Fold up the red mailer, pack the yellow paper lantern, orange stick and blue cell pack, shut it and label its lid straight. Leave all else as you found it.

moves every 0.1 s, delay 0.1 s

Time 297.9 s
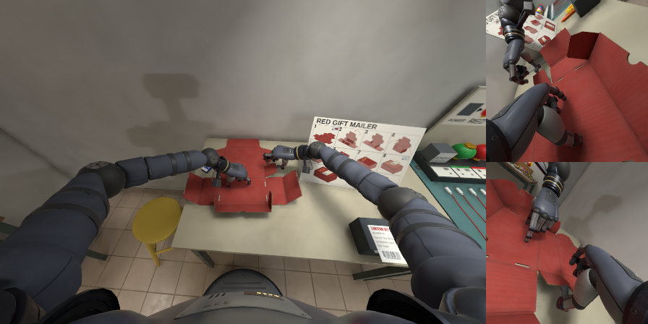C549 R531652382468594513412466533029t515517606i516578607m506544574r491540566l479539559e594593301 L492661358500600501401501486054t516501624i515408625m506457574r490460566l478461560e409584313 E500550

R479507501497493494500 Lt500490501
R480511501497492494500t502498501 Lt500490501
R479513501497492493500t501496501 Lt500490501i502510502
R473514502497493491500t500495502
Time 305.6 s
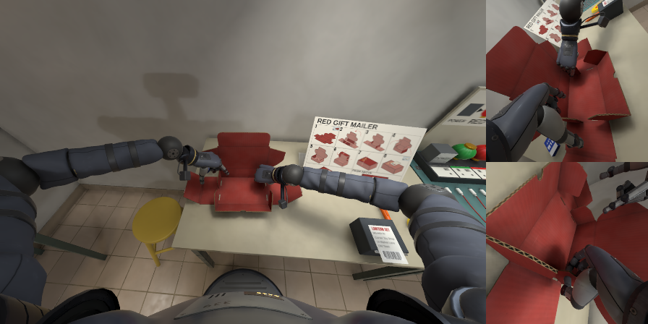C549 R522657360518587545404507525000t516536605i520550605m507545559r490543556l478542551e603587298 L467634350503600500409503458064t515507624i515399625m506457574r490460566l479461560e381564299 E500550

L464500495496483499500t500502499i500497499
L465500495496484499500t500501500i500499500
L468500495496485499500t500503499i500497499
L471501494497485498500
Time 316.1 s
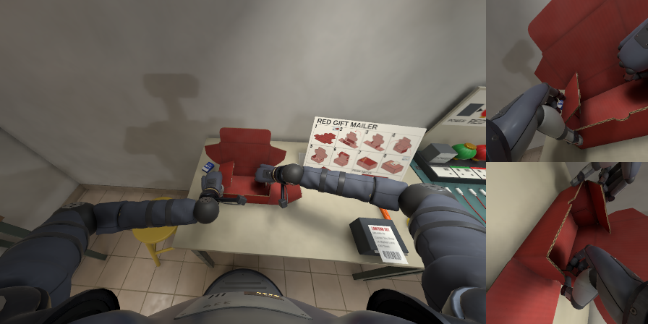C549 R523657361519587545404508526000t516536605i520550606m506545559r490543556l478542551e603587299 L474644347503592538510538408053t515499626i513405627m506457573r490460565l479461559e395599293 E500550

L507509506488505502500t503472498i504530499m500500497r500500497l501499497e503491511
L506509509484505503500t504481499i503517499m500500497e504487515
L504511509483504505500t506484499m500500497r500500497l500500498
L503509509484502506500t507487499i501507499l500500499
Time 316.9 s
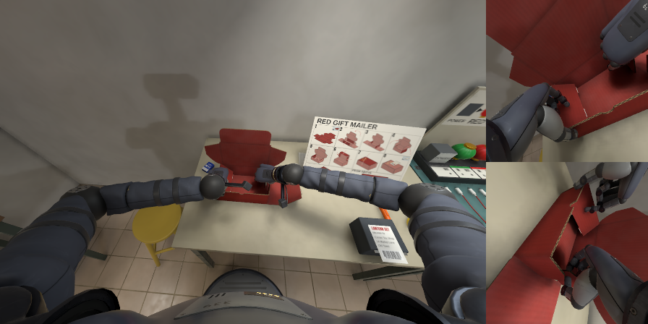C549 R523657361519587545404508526000t515536606i520550606m506545559r490543556l478542551e603587299 L478646347495600506499506400036t512491626i516423627m506457569r491460561l479461555e400593303 E500550

L500506503491502506500t501511498i499480495r500500502
L499506503491502506500t501506499i499485495r500500502
L499506503491502507500i499489496l500500501
L500506504491501507500t500502500i499494497
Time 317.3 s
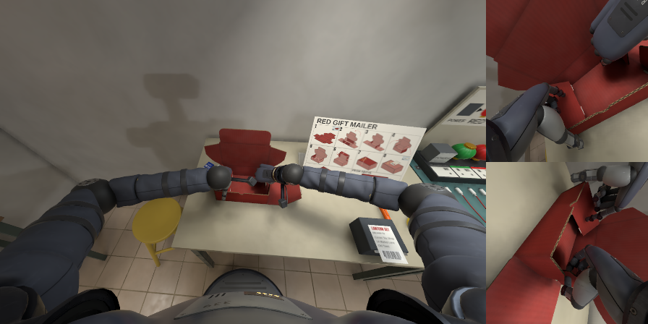C549 R523657361519587545404508526000t515536606i520550606m506545559r490543556l478542551e603587299 L479648347486599494495493400068t515509624i516394623m506457574r491460565l479461559e405592306 E500550

L500506504491501506500r500500501
L499505503490502506500t500501500i499500500
L497505503490502507500t500501500i499503501
L496505503491501507500t500502499i499506502e510493508
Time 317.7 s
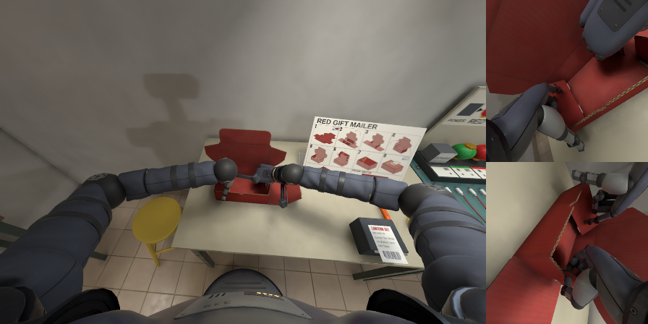C549 R523657361519587545404508526000t515536606i520550606m506545559r490543556l478542551e603587299 L479648347477596483493481402074t515511624i515386620m506457574r491460566l479461560e410591310 E500550

L495505503491501507500i500508503
L494504504490501506500i500510504
L492502505488501505500i499511504
L491499506486500503500i499512504
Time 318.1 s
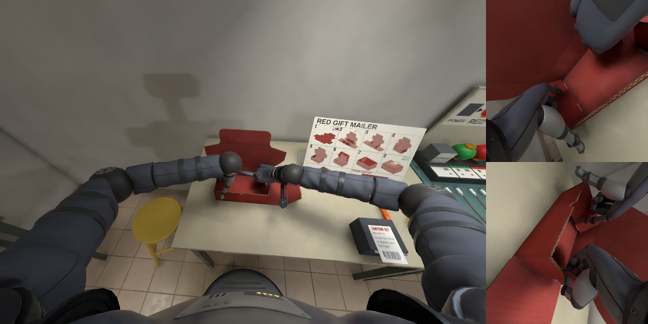C549 R523657361519587545404508526000t515536606i520550606m506545559r490543556l478542551e603587299 L477649347468591474493470405075t515513623i515390621m506457574r491460566l479461560e414588313 E500550

L491497507486498499500i498513503
L490496506488495494500i497514503
L490495505492492489500i496513503
L489495503496490486500i496511502
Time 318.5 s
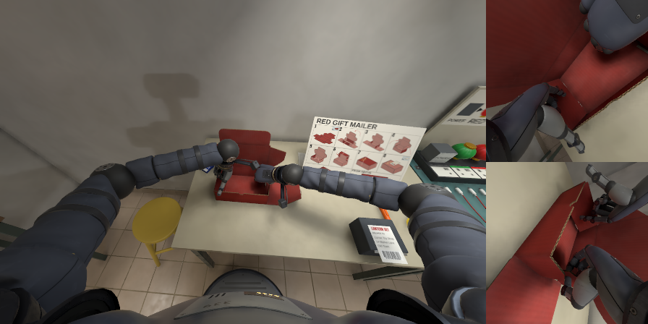C549 R522657361519587545404508526000t515536606i520550606m506545559r490543556l478542551e602587299 L475646348470585456493452412071t515513623i519398624m506457574r491460566l479461560e414587313 E500550

L490495502498489485500i496509502
L492496503498489486500i495506501
L494498504498490487500i495504500
L494500503499492489500i495502499
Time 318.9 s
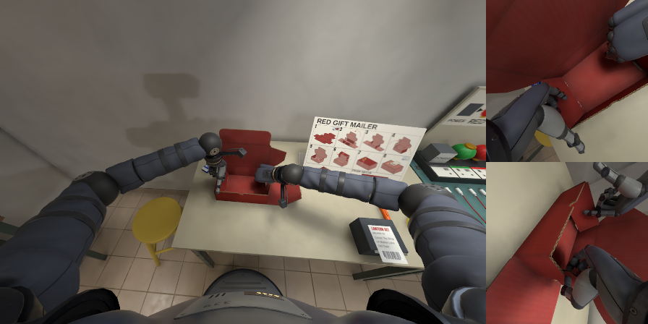C549 R523657361519587545404508526000t515536606i520550606m506545559r490543556l478542551e603587299 L474643348496587451493451413066t515513623i517406627m506457574r491460566l479461560e405588308 E500550

L495501503499495494500i495500499
Li495499499
Li496499499
Li496498499
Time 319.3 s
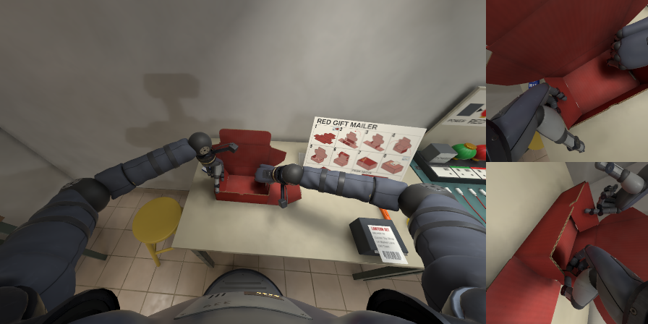C549 R523657361519587545404508526000t515536606i520550606m506545559r490543556l478542551e603587299 L474642348509586450493450413065t515512623i515407627m506457574r491460566l479461560e401590305 E500550

hold
hold
Li497498499
Li497497499
hold
hold
hold
hold
hold
Li497497499
hold
hold
hold
Li498496499
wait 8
Li497495499
hold
hold
hold
Li497494498
hold
Li497493498
hold
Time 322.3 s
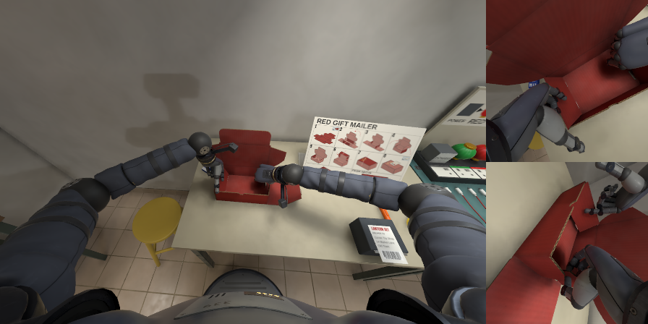C549 R523657361519587545404508526000t515536606i520550606m506545559r490543556l478542551e603587299 L473642348509586450493450414066t515512623i516406626m506457574r491460566l479461560e400590305 E500550

L496504505500499500500i497493498
L494507508500498496500i497493498
L493510509499499495500
L493512506499502502500
R502520498 L494514503500504509500
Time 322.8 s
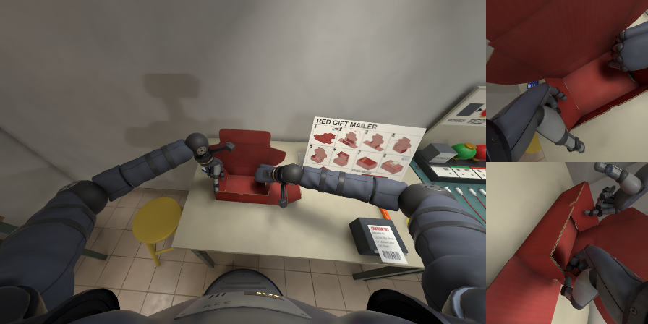C549 R523657361519587545404508526000t515536606i520550606m506545559r490543556l478542551e602587299 L473643349514585450491451414066t515512623i516406626m506457574r491460566l479461560e399591304 E500550

R502517500 L494516502500504512500
R502513503499500500500 L494517501499504511500i495492497
R502509505 L493517500498502508500i494491497
R502507507500500499500 L493518500497501506500m499498502
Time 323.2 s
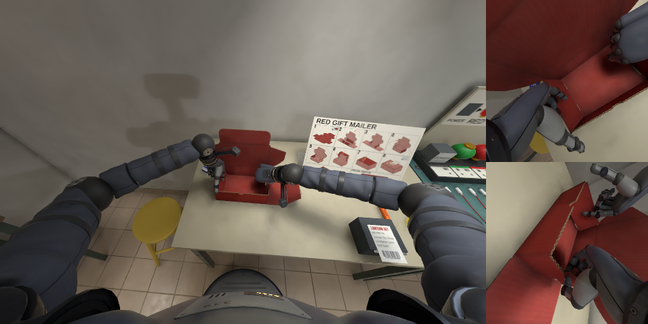C549 R522657362519587545404507526000t515536606i520550606m506545559r490543556l478542551e602587299 L472645350499588453490453412065t515512623i517406626m507458572r491460566l479461560e402590307 E500550

R502506507 L493518500496500505500i493491497m499497504
L493518498496500505500e503500502
L493519497496501506500i496497498m499495506
L493520497495501506500i497498499
